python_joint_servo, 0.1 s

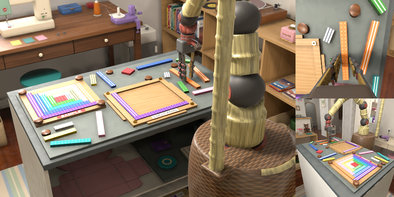R joints 26 16 31 91 0 42 -16, 533 -240 48, 0 0 -100, -16 -99 0, 33. Torso joints 209. Base. Camera -697 990 920, 68 -54 -50, -64 -77 -3
arm.servo_j([0.445, 0.276, 0.534, 1.595, 0.004, 0.739, -0.286])
arm.gripper.move(0.033)
torso.move(0.209)
base.move(0.000, 0.000, 0.000)

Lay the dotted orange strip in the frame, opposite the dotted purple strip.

arm.servo_j([0.445, 0.287, 0.540, 1.592, 0.004, 0.723, -0.286])
